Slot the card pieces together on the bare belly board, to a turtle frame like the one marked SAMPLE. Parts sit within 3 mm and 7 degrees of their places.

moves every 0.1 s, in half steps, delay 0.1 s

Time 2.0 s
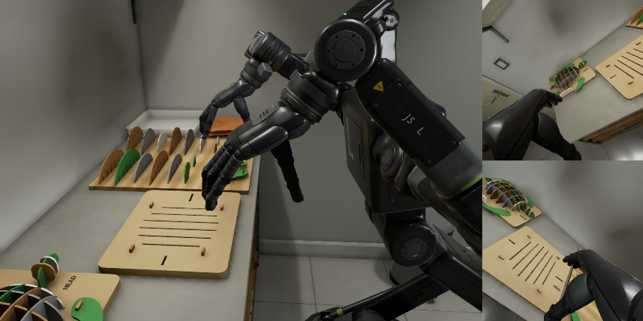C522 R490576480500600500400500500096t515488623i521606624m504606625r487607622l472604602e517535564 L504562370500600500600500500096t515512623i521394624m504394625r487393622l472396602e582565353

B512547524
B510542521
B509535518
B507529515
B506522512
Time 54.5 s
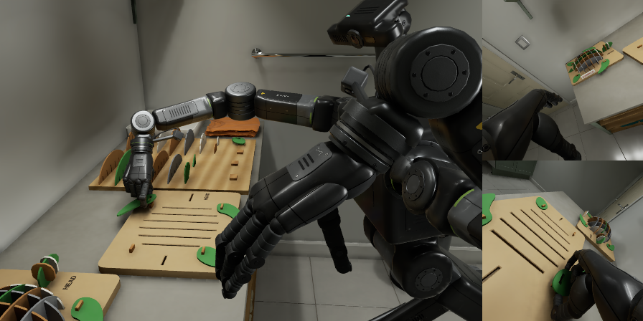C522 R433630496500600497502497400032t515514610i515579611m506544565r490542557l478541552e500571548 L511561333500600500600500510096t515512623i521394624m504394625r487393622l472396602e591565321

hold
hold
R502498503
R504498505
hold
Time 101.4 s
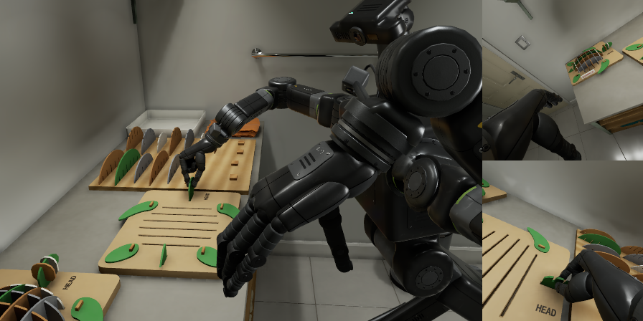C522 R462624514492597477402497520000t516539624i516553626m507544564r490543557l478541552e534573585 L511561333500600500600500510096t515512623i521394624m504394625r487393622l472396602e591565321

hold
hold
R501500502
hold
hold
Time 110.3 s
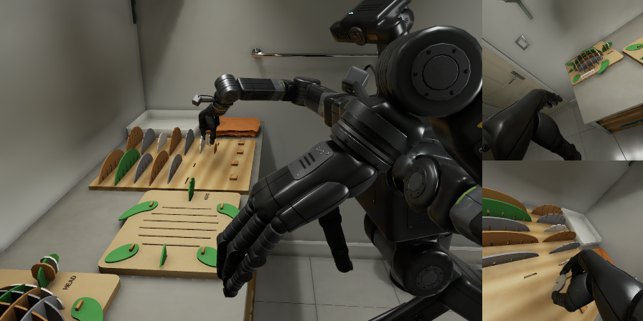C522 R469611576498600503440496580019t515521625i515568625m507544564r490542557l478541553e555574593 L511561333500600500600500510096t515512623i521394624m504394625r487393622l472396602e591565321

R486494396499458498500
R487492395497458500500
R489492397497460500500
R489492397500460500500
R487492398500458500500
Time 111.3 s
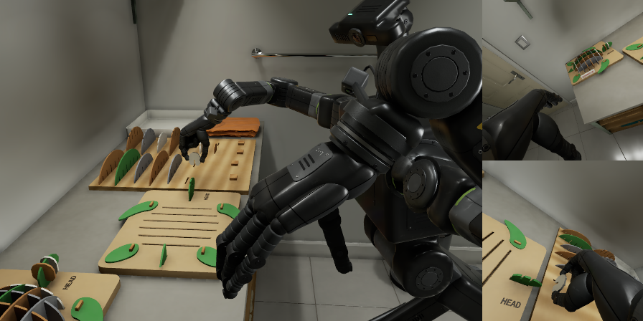C522 R462608522497600501402497518019t515521625i515568625m507544564r490543557l478541553e531573584 L511562333500600500600500510096t515512623i521394624m504394625r487393622l472396602e591565321

R495530446499478498500
R498528474
R501514494498496501500
hold
hold
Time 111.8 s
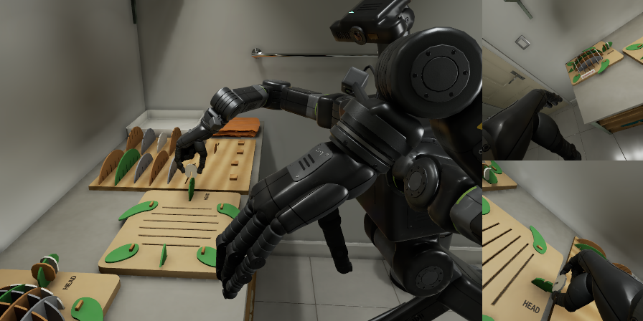C522 R462613515497600500400497508019t515521625i515568625m507544564r490543557l478541553e528573581 L511562333500600500600500510096t515512623i521394624m504394625r487393622l472396602e591565321

hold
hold
hold
R500498503
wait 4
Rt501508498i500494499l500500499
hold
hold
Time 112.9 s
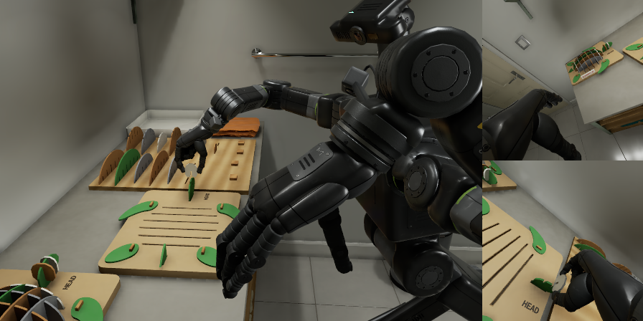C522 R462613515497600500400497508019t515522624i515568625m507544564r490543557l478541552e528574581 L511562333500600500600500510096t515512623i521394624m504394625r487393622l472396602e591565321

R501504502502502496500e489510495
R500508503505502494500
R498514501
R498514501
R501522502
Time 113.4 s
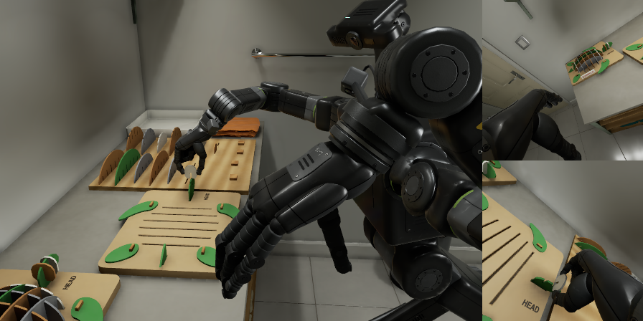C522 R461615515500600503400499509019t516522624i515569625m507544564r490543557l478541552e526575581 L510561333500600500600500510096t515512623i521394624m504394625r487393622l472396602e591565321

R501522502
R501518502
R501516502
R501516502
R501518502t500507499i501492498
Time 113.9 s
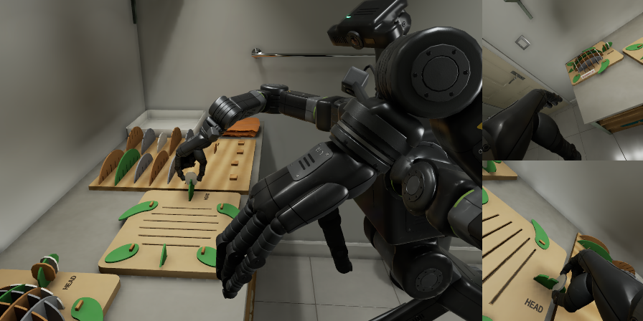C522 R461620515500600503400499509019t516522624i515569625m507544564r490543557l478541552e526577581 L511562333500600500600500510096t515512623i521394624m504394625r487393622l472396602e591565321

R503522500
R501524502
R501516502
hold
hold
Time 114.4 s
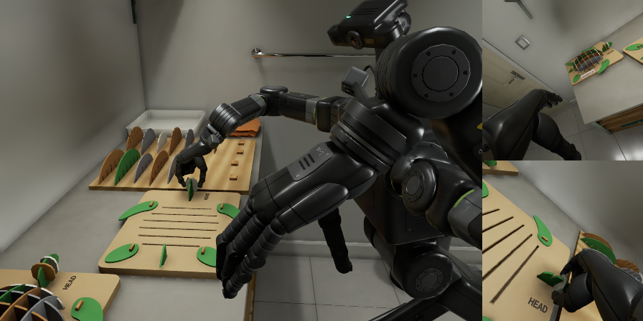C522 R461625515500600503400499509019t516522624i515568625m507544564r490543557l478541552e527579581 L511562333500600500600500510096t515512623i521394624m504394625r487393622l472396602e591565321

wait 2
R501500502t500504500i501497500
Rt500499500i500499500
R501502502i500501500
Rt500498500i500501500
Rt500498500i500502500
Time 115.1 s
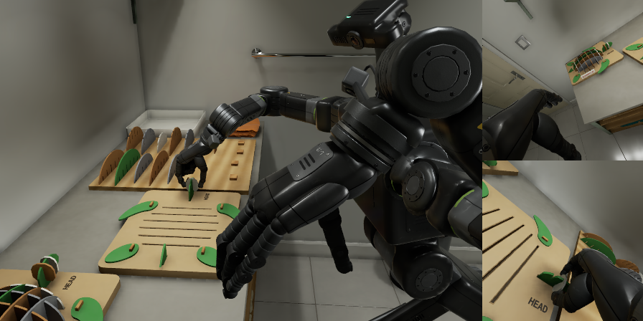C522 R461625515500600503400499509022t515520624i515569625m507544564r490543557l478541552e527579581 L511562333500600500600500510096t515512623i521394624m504394625r487393622l472396602e591565321

Rt500497500i500503500
Rt500492500i500510500m500499504r500500502l501499502
Rt500487500i500515500m500500506r500500504l501498503
Rt500490500i500513500m500500506r500498506l501499505
Rm499500506r500499504
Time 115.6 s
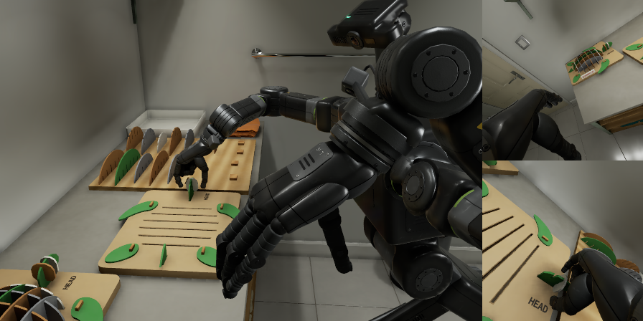C522 R461625515500600503400499509038t515510624i515582626m507543569r490542560l479539554e527579581 L511562333500600500600500510096t515512623i521394624m504394625r487393622l472396602e591565321

Rl500499503
Rr500500502l500500502
Rl500500502
R501496502r500500502
Rr500499501
R501494502m500500501r500499501l500500501
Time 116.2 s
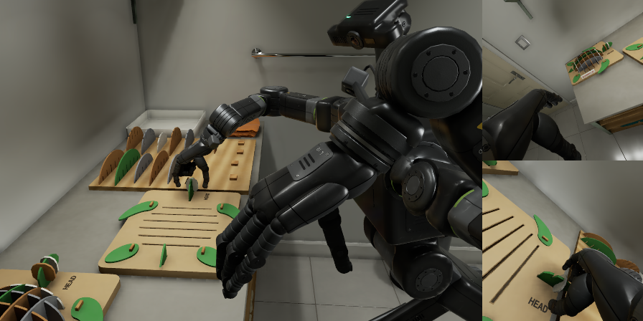C522 R461625515500600503400499509043t515506624i515586625m506543574r490541565l479539559e527579581 L511562333500600500600500510096t515512623i521394624m504394625r487393622l472396602e591565321

R501484502r500499501
R501462502
R511448512500492500500
R526446533500480500500
R542454551500470500500
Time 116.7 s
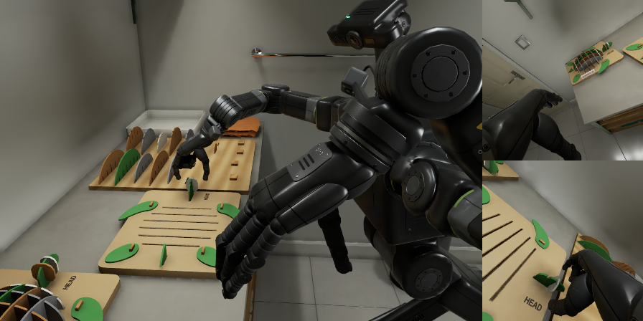C522 R463618517499600503400499505043t515506624i515586625m506543575r490540566l478539560e528577581 L510562333500600500600500510096t515512623i521394624m504394625r487393622l472396602e591565321

R548462559498466501500
R549466560497462500500
R551466562497462500500
R551466562498462501500
R549466560498462501500
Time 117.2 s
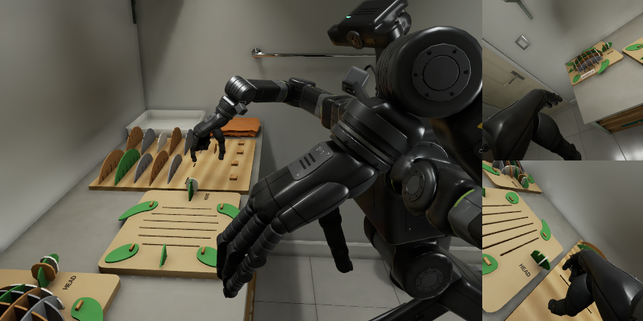C522 R475608532498600501404498472043t515506624i515586625m506543575r490540566l478539560e555574593 L511561333500600500600500510096t515512623i521394624m504394625r487393622l472396602e591565321

R547468557500462500500
R542470554499466498500
R532480541499474498500
R517488523
hold
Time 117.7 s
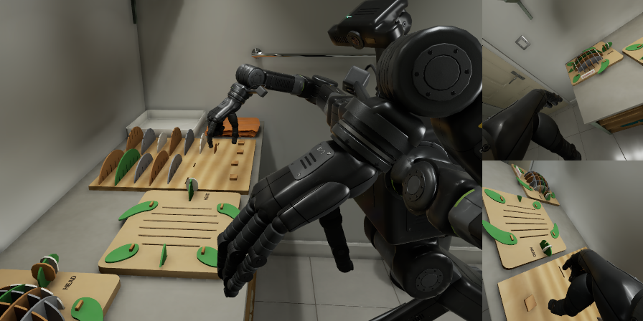C522 R484602543498600500413498450043t515506624i515586625m506543575r490540566l478539560e569574595 L511561333500600500600500510096t515512623i521394624m504394625r487393622l472396602e591565321

hold
hold
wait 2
R500502500
hold
hold
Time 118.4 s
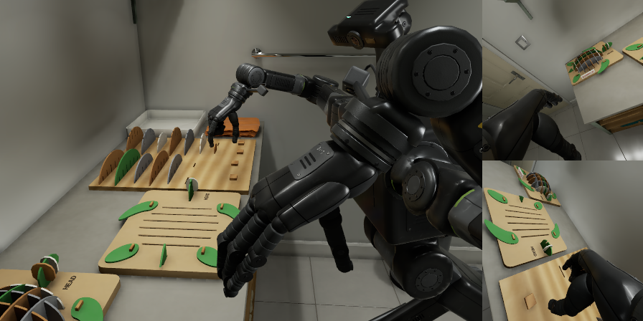C522 R484602543498600500413498450043t515506624i515586625m506543575r490540566l478539560e570574595 L511561333500600500600500510096t515512623i521394624m504394625r487393622l472396602e591565321

hold
hold
B498494504
B496483511
R499500506 B493471520
B491461528
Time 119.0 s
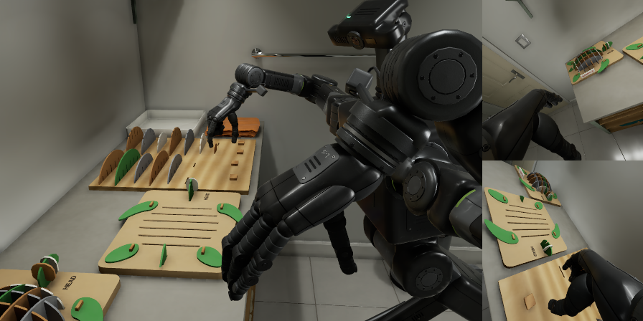C522 R484602544498600501414499449043t515506624i515586625m506543575r490540566l478539560e568574598 L513562333500600501599500511096t515512623i521394624m504394625r487393622l472396602e593565324

B488451534
B487444539
B486439542
B486436544
B485436544
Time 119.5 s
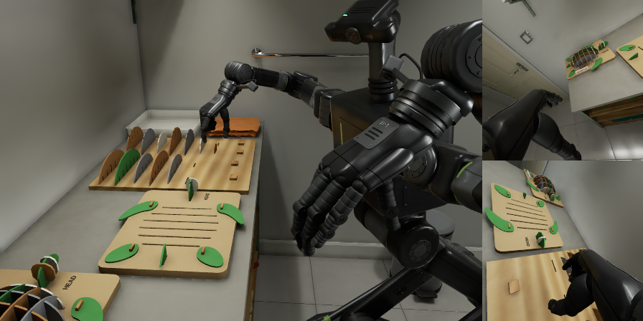C522 R476602557498600500421498438043t515506624i515586625m506543575r490540566l478539560e554574621 L533561353500600500597500524096t515512623i521394624m504394625r487393622l472396602e613565352

B486437543
B487442540
B488449536
B490458530
B492467523
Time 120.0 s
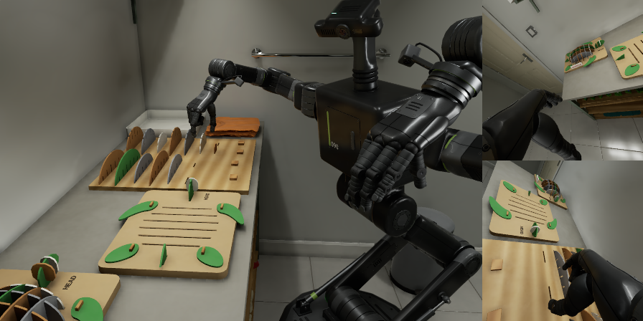C522 R465602572498600499432498427043t515506624i515586625m506543575r490540566l478539560e532574645 L552561378500600500592500538096t515512623i521394624m504394625r487393622l472396602e632565389

B495478515
hold
hold
hold
hold
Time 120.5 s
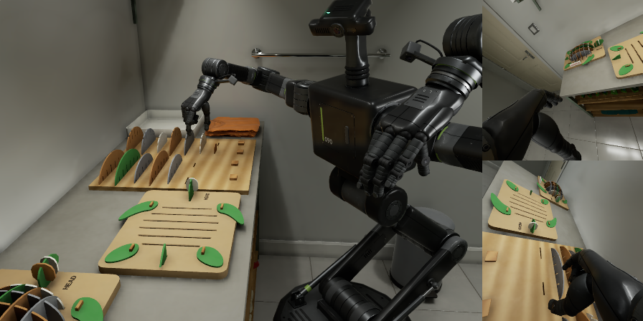C522 R462602575498600499435498424043t515506624i515586625m506543575r490540566l478539560e524574652 L557561386500600500590500543096t515512623i521394624m504394625r487393622l472396602e636566401

hold
hold
hold
hold
hold
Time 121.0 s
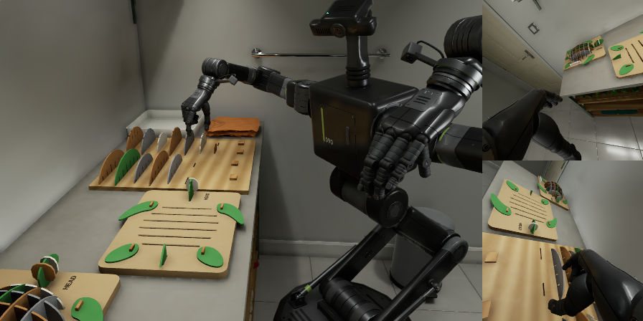C522 R462602575498600499435498424043t515506624i515586625m506543575r490540566l478539560e525574652 L557561385500600500590500543096t515512623i521394624m504394625r487393622l472396602e637565401

R508512524500488500500
R517526550500474500500
R524536569498466501500
R526538573497462500500
R526540573499462498500
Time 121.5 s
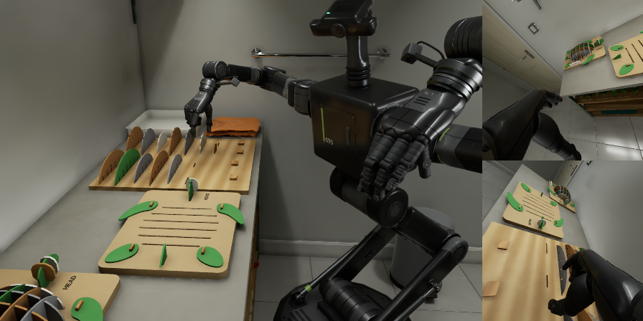C522 R465607584498600499449498414043t515506624i515586625m506543575r490540566l478539560e536574656 L557561385500600500590500543096t515512623i521394624m504394625r487393622l472396602e637565401

R526540573499460498500
R526540573500460500500
R525540574500462500500
R523538568500464500500
R520532557500468500500e511510502
